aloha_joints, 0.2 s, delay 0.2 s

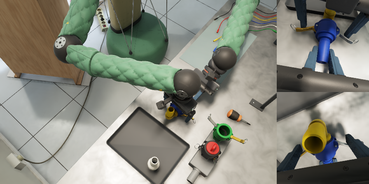R joints 59 60 -46 91 75 -105 -66, 805 -547 29, 0 2 -100, -100 3 0, 104. L joints 81 -7 -87 64 -75 43 -33, 806 -482 22, -2 -78 -62, -100 3 0, 24. Torso joints 495. Camera 954 -899 844, -33 32 -89, 69 73 0
[1.420, -0.115, -1.512, 1.113, -1.306, 0.747, -0.571, 0.22, 1.037, 1.048, -0.806, 1.581, 1.317, -1.838, -1.144, 0.95, 0.495]

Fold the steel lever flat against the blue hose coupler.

[1.419, -0.116, -1.512, 1.112, -1.306, 0.745, -0.569, 0.00, 1.026, 1.033, -0.788, 1.589, 1.356, -1.831, -1.119, 0.64, 0.495]
